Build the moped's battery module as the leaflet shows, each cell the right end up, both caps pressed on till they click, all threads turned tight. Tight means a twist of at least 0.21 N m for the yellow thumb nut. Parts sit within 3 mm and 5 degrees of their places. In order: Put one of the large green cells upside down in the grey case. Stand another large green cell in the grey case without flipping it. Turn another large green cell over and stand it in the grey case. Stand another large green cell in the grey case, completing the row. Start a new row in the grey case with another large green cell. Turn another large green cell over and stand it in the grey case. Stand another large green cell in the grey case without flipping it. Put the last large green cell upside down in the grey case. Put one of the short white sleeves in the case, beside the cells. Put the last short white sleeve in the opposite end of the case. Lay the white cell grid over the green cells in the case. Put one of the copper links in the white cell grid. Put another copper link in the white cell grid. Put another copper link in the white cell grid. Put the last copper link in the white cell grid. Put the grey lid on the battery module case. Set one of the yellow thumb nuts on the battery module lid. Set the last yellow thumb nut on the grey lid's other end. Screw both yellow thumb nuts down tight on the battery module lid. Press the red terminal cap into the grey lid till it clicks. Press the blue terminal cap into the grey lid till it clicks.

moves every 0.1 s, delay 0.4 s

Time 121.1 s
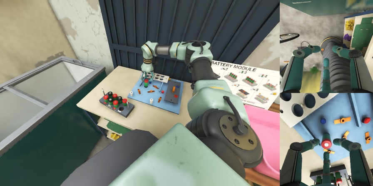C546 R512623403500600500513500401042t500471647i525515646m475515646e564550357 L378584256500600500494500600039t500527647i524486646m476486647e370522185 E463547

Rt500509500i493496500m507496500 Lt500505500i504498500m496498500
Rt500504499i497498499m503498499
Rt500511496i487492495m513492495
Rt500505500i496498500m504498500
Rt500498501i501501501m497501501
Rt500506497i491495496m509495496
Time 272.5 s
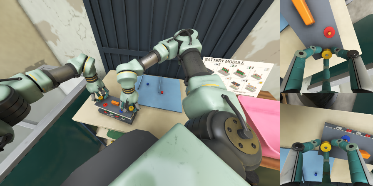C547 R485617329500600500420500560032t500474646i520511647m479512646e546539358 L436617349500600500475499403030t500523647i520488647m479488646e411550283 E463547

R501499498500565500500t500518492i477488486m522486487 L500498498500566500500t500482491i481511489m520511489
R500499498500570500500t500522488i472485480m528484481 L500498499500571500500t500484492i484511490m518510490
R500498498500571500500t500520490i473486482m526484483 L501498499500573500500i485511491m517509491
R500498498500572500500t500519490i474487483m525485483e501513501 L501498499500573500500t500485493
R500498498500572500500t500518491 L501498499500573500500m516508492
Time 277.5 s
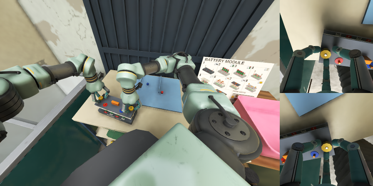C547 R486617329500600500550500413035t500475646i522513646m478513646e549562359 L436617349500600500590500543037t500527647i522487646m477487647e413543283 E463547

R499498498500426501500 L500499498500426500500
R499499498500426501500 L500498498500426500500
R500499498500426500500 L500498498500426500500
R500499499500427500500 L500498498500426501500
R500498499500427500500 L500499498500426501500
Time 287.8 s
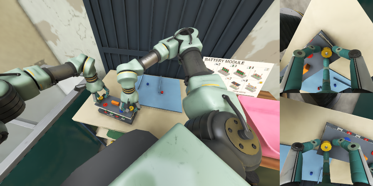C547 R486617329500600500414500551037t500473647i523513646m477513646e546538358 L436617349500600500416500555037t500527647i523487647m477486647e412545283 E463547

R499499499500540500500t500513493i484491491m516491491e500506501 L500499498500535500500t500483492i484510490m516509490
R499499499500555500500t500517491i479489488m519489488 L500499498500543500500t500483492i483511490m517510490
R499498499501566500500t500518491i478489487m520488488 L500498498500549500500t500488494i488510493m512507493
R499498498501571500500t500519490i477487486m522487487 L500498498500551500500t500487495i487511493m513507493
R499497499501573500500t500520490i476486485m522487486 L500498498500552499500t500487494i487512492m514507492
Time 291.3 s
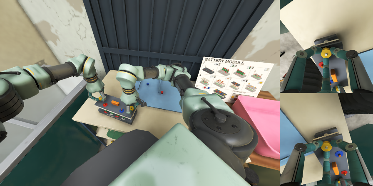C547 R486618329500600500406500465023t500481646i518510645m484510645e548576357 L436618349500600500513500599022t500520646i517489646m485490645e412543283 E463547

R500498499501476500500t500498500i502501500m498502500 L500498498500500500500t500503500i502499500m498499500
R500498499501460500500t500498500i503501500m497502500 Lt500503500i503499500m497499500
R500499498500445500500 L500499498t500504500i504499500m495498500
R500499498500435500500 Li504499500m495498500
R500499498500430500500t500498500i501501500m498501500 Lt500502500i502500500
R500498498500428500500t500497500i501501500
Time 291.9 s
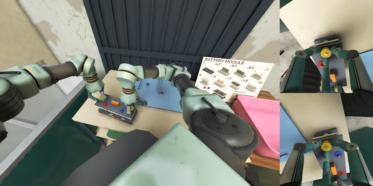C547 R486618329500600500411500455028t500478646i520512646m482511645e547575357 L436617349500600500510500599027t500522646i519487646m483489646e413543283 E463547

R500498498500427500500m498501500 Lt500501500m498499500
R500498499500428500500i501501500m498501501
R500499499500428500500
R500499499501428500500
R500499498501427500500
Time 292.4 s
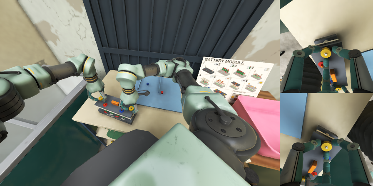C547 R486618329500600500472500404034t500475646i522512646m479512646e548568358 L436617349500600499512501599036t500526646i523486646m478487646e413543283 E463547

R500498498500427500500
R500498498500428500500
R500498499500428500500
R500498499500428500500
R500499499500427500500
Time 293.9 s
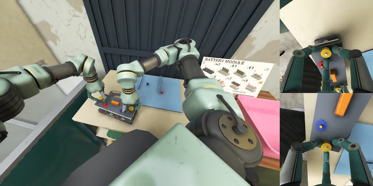C547 R486618329500600500547500588037t500473646i523513646m477513647e548547359 L436617349500600499512501599038t500527646i523486646m477486646e413543283 E463547

hold
hold
hold
R500499498
hold
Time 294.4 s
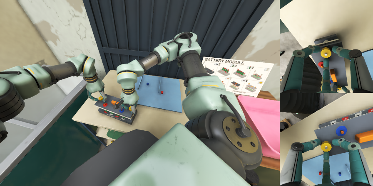C547 R486618329500600500457500590037t500473646i523513646m477513647e547541358 L436617349500600499512501599038t500527646i523486646m477486646e413543283 E463547

R500499498500501500500t500504500i497498500m504497500 L500498498501501500500t500495500i496503500m506504500
R499499498500503500500 L500498498501503500500m508505500
R499499498500505500500t500504500m504497500 L500498498500505500500t500495500m503502500
R500499499500507500500t500504500i497498500m504498500 L500499498500507500500t500495500m504502500
R500498499500512500500t500504500i497498500m504498500e500501500 L500499498500512500500t500498499i496502498m502501499
R500498499500520500500t500499500i497498501m501500500 L500499498500520500500t500491496i487508494m512507494
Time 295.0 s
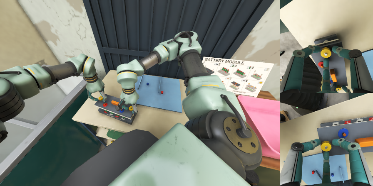C547 R486618329500600500448500585036t500474646i522513646m478513647e547541358 L436617349500600500512500599036t500526646i522486646m477487646e413543283 E463547

R500498499500533500500t500501499i500501500m501499499 L500499498500531500500t500487493i481512490m517510490
R500499498500548500500t500511496i489495495m512492494 L500498498500543500500t500485492i480514488m519510489
R500499498500560500500t500519491i479488487m522485486 L501498499500553500500t500483491i479516486m523510487
R500499498500566500500t500520490i478487486m524484484 L501498498500559500500t500481490i477519484m527510484
R500498498500569500500t500516492i482489489m520485487 L501498498500551500500t500479488i475521481m531511480
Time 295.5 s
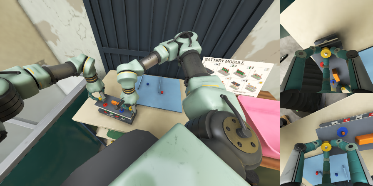C547 R486618329500600500456500590027t500478647i519510646m482511647e547541358 L436617349500600500521500598026t500521646i519488646m483490646e413543283 E463547

R500498498500570500500t500515493i483490490m519485488 L501497498500534499500i476522481
R500498498501571500500m518485488 Lm532510480
R500498498501571500500t500517492i481489489m521483486 Li476523481m532509480
R499498498500571500500t500519491i479488487m523482484
R499498498500571500500t500520490i478487486m524481483
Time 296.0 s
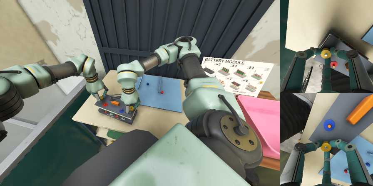C547 R486618329500600499532501595023t500480646i516509645m484512646e548546359 L436618349500600500578500563022t500519645i515487645m482494645e413542283 E463547

R499498498500571500500e500514501 Li477524481m533508480
R499498498500571500500
R499498498500560500500m523481483
R499498498500540500500
Li477524480m533508479
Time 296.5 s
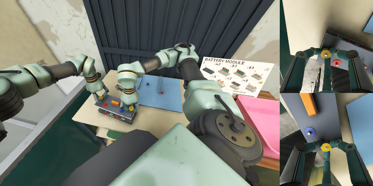C547 R486618329500600500593500538023t500480646i516510645m484512646e549553359 L436618349500600499586500551022t500518645i515487645m482494645e413542283 E463547

hold
Lt499480489i477525480m534507479
Rt500519491i479488487m522480484
R499498498501502500500 L501497498501504500500
R499498498501516500500 L501497498501520500500
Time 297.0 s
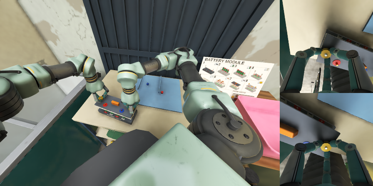C547 R486618329500600499591500459022t500480646i516510645m484512646e549557359 L436618349500600499586500551022t500518645i516487645m482493645e413543283 E463547

R498498498501532500500 L500497499501536500500
R498498499500546500500 L500497499500535500500
R498498499500552500500 L500497499500524500500t499480489i474521480m533508479
R498498499500555500500
R498498499500553500500
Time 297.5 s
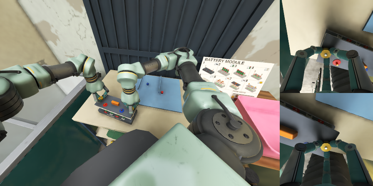C547 R486618329500600500590500456023t500480646i516510645m484511646e549557359 L436618349500600499587500550022t500518645i518490645m484492645e413542283 E463547

R498498499501539500500t500518491i480488488m521480485
R498498499501523500500
hold
hold
Lt499480490m534506479
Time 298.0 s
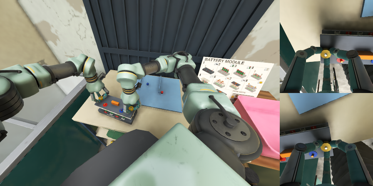C547 R486618329500600500541500409023t500480646i516510645m484511646e549562359 L436618349500600499598500519022t500518645i518490645m483492645e413542284 E463547

hold
R499498499500508501500
R499498500500524501500
R499498500500540501500 Lt499481489i475521481m534505479
R498498500500550500500 Lt499481490i475520482m534505480
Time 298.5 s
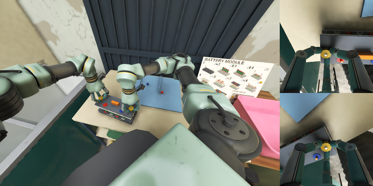C547 R486618329500600500522500402023t500480646i516510645m483511646e548564359 L436618349500600499598500519022t500518645i518490645m483492645e413542284 E463547

R498498500500554500500
R499497500500556500500 Lt499482490
R499498500501547500500
R499498499501531500500 Lt499483490i476520482m533504480
Ri481489488m520479484 Lt499483491m533504481
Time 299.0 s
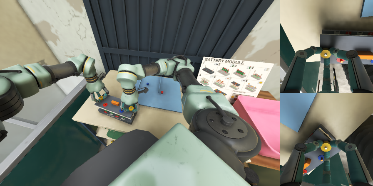C547 R486618329500600500482500402023t500480646i516510645m483511646e549567359 L436618349500600499598500519022t500518645i518490646m483492645e413542284 E463547

hold
R499497500500502500500 Lt499482491i475520482m534504480
hold
hold
R499498500500521500500 Lt499483491m533504480
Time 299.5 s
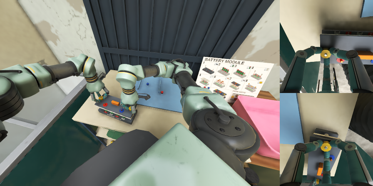C547 R486618329500600500438500421023t500480646i516509645m484511646e548571358 L436618349500600499598500519022t500518645i518490646m483492645e414542284 E463547

R499498500501543500500
R499498500501561500500
R500497500501566500500 Lt499483491i476519482m533503481
R500497499500550500500 Lt499484491
R500498499500530500500t500519490i478491488m520478484 Lt499484492
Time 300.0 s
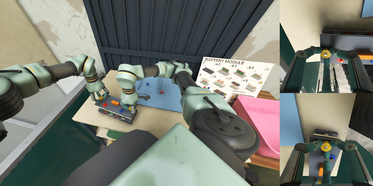C547 R486618329500600500430500428023t500480646i516509645m484511646e548571358 L436618349500600499598500519022t500518645i518490646m483491645e414542284 E463547

Rt500519490i475492487 Lt499484491
Lt499484491
Lt499484491
L500498498t499484491i475520482m534503480
R500498498500500500500t500510496i486496495m511490494 Lt499483491i475520481
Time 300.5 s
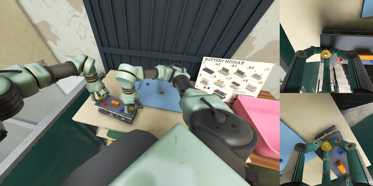C547 R486618329500600500401500487023t500480646i519507646m484509646e547577357 L436618349500600499598500519022t500518645i518489646m483491645e414542284 E463547

R500498498500498500500t500499500i500499500m501500500 Lt499483491i474520481m534504479
R500498498500492500500t500498500i501501500m499501500 Lt499483491
R500498498500483500500t500498500i502501500m498501500 Lt499483491
R500498498500469500500t500497499i503502499m497501499 Lt499483491
R500498499500455500500t500497500 Lt499484491
R500498499500443500500t500498500i502501500m498501500 Lt499484492
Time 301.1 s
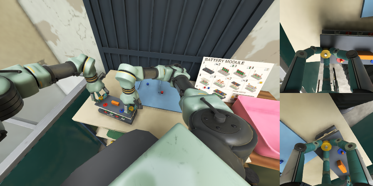C547 R486618329500600500401500488024t500479646i520508646m483509646e547577356 L436618349500600499598500519022t500518645i518489646m483491645e413542284 E463547

R500499499500437500500i501501500m497502500 Lt499484491m535503479
R500499499500434500500t500499501i500502501m497502501 Lt499484491
R500499498500433500500i500503501 Lt499484492
R500498498500433501500t500498500 Lt499484492
R500498498500433501500i500502500m499501500 Lt499484492
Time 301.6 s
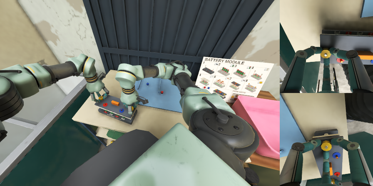C547 R486618329500600500419500441033t500475646i523510646m480511646e547574357 L436618349500600499598500519022t500518645i518489646m483491645e413542284 E463547

R500498499500433500500 Lt499484492
R500498499500433500500 Lt499484492i474519481
R500498499500433500500 Lt499484492
R500498498500433500500 Lt499484492
R500499498500444500500 Lt499484492
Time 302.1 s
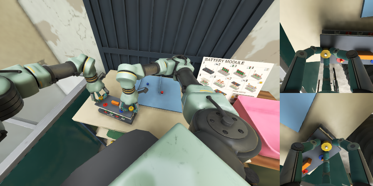C547 R486618329500600500487500401037t500473646i523513647m477513646e548566359 L436618349500600499598500519022t500518645i518489646m483491645e413542284 E463547

R500499498500463500500 Lt498484492i475519482
Lt498484492
Lt498484492
Lt498484492i474519481m534503479
Lt498485492
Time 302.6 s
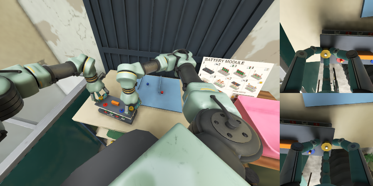C547 R486618329500600500569500428038t500473646i523513646m476513646e549559359 L436618349500600499598500519022t500518645i518489646m483491645e413542284 E463547

Rt500504500i497498500m503498500 Lt498485492
R500498499500502500500i496498500m504498500 Lt498485492
R500498499500504500500t500504500i496498500m504498500 Lt498484492
R500498499500507500500t500504500i496498500m504498500 Lt498484492m535503479
R500499498501509500500t500504500i496498500m504498500 Lt498484492
R500499498501516500500t500502500i498499500m502499500 Lt498485492
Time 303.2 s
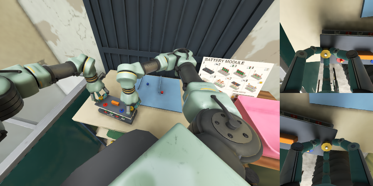C547 R486618329500600500580500440036t500474646i523513646m477513646e549558359 L436618349500600499598500519022t500518645i518489646m483491645e413542284 E463547

R500499498500524500500t500508496i489493494m511493494 Lt498485492
R500499498500535500500t500517491i478488486m522487486 Lt498485492
R500499499500541500500t500520489i473486482m525484483 Lt498485492
R500498499500534500500t500520489i472488483m524482483 Lt498485492
Rt500521489i470490481m523479482 Lt498485492m535504479
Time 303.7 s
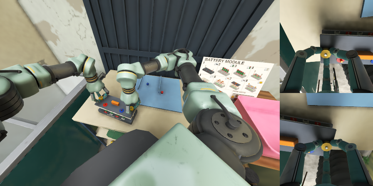C547 R486617329500600500574500432027t500479647i519510647m481511647e549559359 L436618349500600499598500519022t500518645i518489646m483491645e413542284 E463547

Ri468492481m521476482 Lt498485492
Ri467493481 Lt498485493i473519481
Ri467494481m520474482 Lt498485493
Lt498485492i474518481
Rt500511495i484494492m513488492 Lt499492496i486510492m519503490
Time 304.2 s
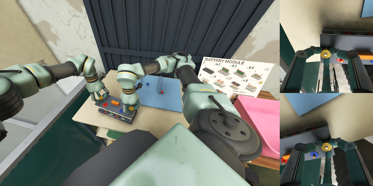C547 R486618329500600500539500408023t500481645i519504645m487515645e549562359 L436618349500600499598500519022t500518645i518489646m483491645e414542284 E463547

Rt500501500i500499500m501500500 Lt500500499i499500500m501500500
Rt500499500i501500500m499501500 Lt500501500i501500500m499499500
Rt500497500i502501500m498501500 Lt500502500i502499500m499498500
Rt500496499i502502499m497501499 Lt500503500i503499500m498497500
Lt500503500
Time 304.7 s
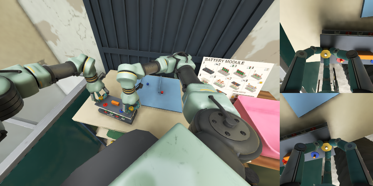C547 R486618329500600500537500407022t500481645i519505645m486514645e549562359 L436618349500600499598500519022t500518645i518489646m483491645e414542284 E463547

Rt500499500
Ri501502500m498500500 Lt500502500m498499500
R500493498t500498501i501504501m496498501 L500493497t500503501i501500500m498498500
R500483498i501505501m496498501 L499483497
R506474504501501500500t500497501m496498501 L495472490500496500500t500502501
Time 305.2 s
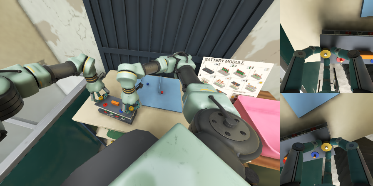C547 R486617329500600500536500407031t500476645i522507645m483517645e549562359 L436617349500600499598500518031t500523645i521487646m479489646e413542284 E463547

R517469515501503500500i500503501 L488462478500491500500i501500500
R531476527500506500500m498499501 L479462463500485500500t500501500e464473473
R542491537500507500500 L472468451500480500500
R548507543500508500500 L467476444500477500500
R551517546500509500500 L465482441500476500500
R551521547500509500500 L464484440500475500500
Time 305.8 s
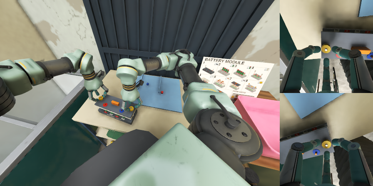C547 R487612331500600500536500407036t500474646i523512646m478514646e551558359 L435611347500600499598500521036t500526646i522487646m477487646e411537281 E463547

R552521547501509500500 L464485440500475500500
R552521547501509499500 L464485439499475500500
R552521547501509499500 L464485439499475499500
R552521547501509499500 L464485439499475499500
R552522547501509500500 L464485440500475500500
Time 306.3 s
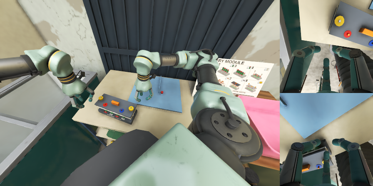C547 R505613347499600499525499403037t500473646i523513647m477514647e575557353 L423601327500600500588500548037t500527646i523487646m477487646e392528265 E463547

R552521546501509500500 L464485440500475500500
R552521546501509500500 L464485440500475500500
R547519541501508500500 L464485439499475500500
R539515534501506500500 L464485439499475500500
R527510524501505500500 L465485440499475500500
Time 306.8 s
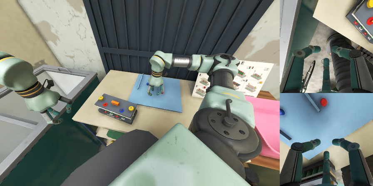C546 R525622367500600499513500401037t500473646i523513647m477514647e591559344 L409596304500600500566500575037t500527646i523487646m477487646e377524242 E463547

R515505513 L465486440499475500500
L465486440499475500500
R502499501 L464486440500475500500
L468487446500477500500
L474489455500481500500
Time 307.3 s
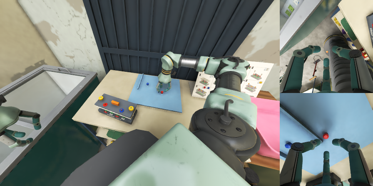C546 R542630383499600500503500400037t500473646i523513647m477514647e597559339 L395590281500600500538500593037t500527646i523487646m477487646e368523215 E463547

L482492469499487500500
L490495482
hold
hold
hold
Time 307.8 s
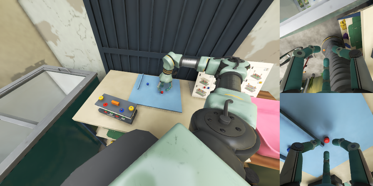C546 R544630385499600500502500400037t500473646i523513647m477514647e597560340 L382585260500600501506499600037t500527646i523487646m477487646e367526190 E463547

hold
hold
hold
hold
hold
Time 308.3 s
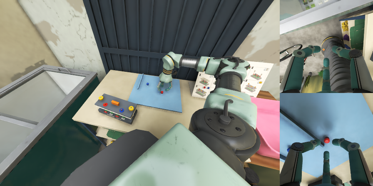C546 R543630385499600500502500400037t500473646i523513647m477514647e597560340 L379584255500600500500500600037t500527646i523487646m477487646e368527186 E463547

hold
R501506498500497499500t500501500i498499499m503498499
R501514498499494499500t500506498i492495497m508495497
R501522498t500502499i497498499m503498499
R500524499t500505498i493496497m507496497
R500518498t500498502i503502502m497502502
Rt500498502m496502502
hold
Rt500499500
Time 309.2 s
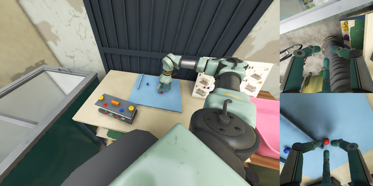C546 R544634385500600500506500400027t500477645i518511645m482511645e596560340 L379584255500600500500500600037t500527646i523487646m477487646e368527186 E463547

hold
hold
Rt500509500i493496500m507496500
Rt500503499i497498499m503498499
Rt500510496i486492494m514492494
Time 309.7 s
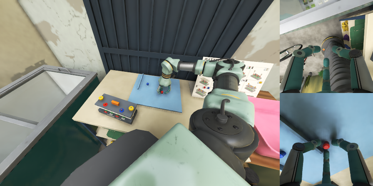C546 R544639384500600499507499400033t500475647i521512647m479512647e596562341 L379584255500600500500500600037t500527646i523487646m477487646e368527186 E463547

Rt500505500i496497500m504497500
Rt500502501i498499501m502499501
Rt500503498i495497497m505497497
Rt500513492i482490488m518490488
Rt500521487i473484479m527485479
R500493499i475485481m525486481
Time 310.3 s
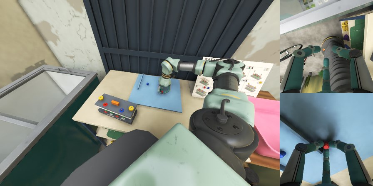C546 R544639384500600499507499400017t500483646i514508646m486508646e596562341 L379584255500600500500500600037t500527646i523487646m477487646e368527186 E463547

R498482498i476486482
R489472494t500513493i482490487m517490488
R474462488i481489486m518489487
R458461480t500513493i480488485m519488486e484493513
R445466473i479488484m520488484e475493519
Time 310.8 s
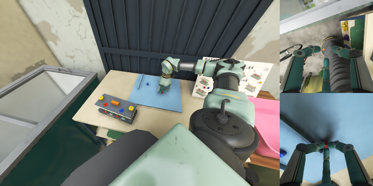C546 R544638384500600499507499400008t500486643i510506643m490506643e596562341 L379584255500600500500500600037t500527646i523487646m477487646e368527186 E463547

R437473470t500514491i479487483m521487483
R434479468
R433480468
R433481467
R433481467
